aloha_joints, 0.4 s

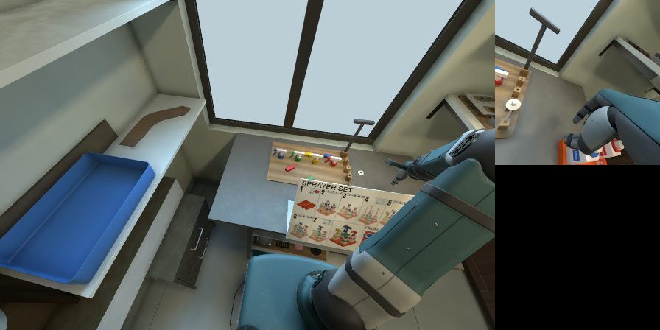R joints 37 32 106 3 0, 543 -343 214, 1 -1 -100, 80 -60 2, 13, tips 15 28 124, 16 67 126, 6 44 75. Torso joints 671. Base. Camera 14 187 855, 60 11 -79, 19 -98 0
[0.643, 0.563, 1.856, 0.061, 0.001, 0.13, 0.015, 0.028, 0.124, 0.016, 0.067, 0.126, 0.006, 0.044, 0.075, 0.671, 0.000, 0.000, 0.000]

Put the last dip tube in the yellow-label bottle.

[0.477, 0.585, 1.832, 0.074, -0.001, 0.13, 0.015, 0.027, 0.125, 0.015, 0.067, 0.126, 0.006, 0.043, 0.074, 0.671, 0.000, 0.000, 0.000]
